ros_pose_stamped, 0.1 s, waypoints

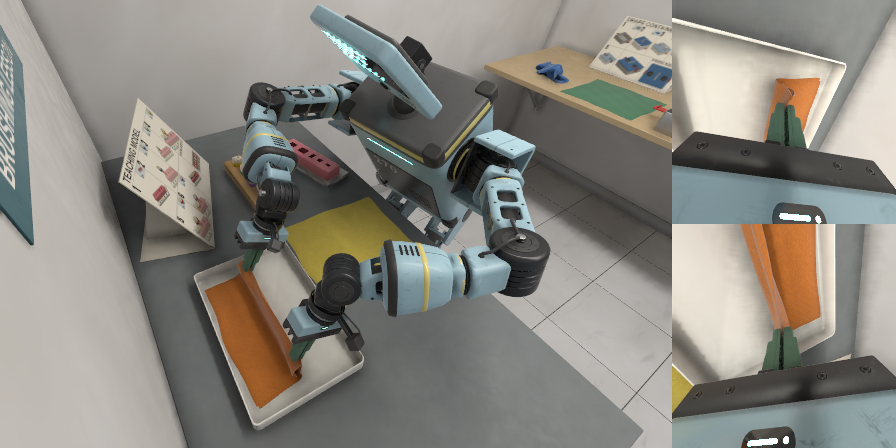R 643 -16 65, 46 -8 -88, 87 -16 47, 2. L 689 242 66, 45 -8 -89, 87 -16 46, 2. Base. Camera 867 520 751, -50 -52 -70, -75 66 4
right_pose: {position: {x: 0.6425, y: -0.0161, z: 0.0651}, orientation: {x: 0.745, y: 0.623, z: 0.153, w: 0.185}}
right_gripper: {position: 0.0023}
left_pose: {position: {x: 0.6889, y: 0.2420, z: 0.0663}, orientation: {x: 0.747, y: 0.622, z: 0.152, w: 0.181}}
left_gripper: {position: 0.0023}
base: {forward: 0.0000, left: 0.0000, turn_left: 0.000}

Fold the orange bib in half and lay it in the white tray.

right_pose: {position: {x: 0.5955, y: -0.0077, z: 0.0381}, orientation: {x: 0.744, y: 0.623, z: 0.154, w: 0.187}}
right_gripper: {position: 0.0040}
left_pose: {position: {x: 0.6413, y: 0.2512, z: 0.0389}, orientation: {x: 0.746, y: 0.622, z: 0.152, w: 0.183}}
left_gripper: {position: 0.0038}
base: {forward: -0.0003, left: 0.0004, turn_left: 0.001}
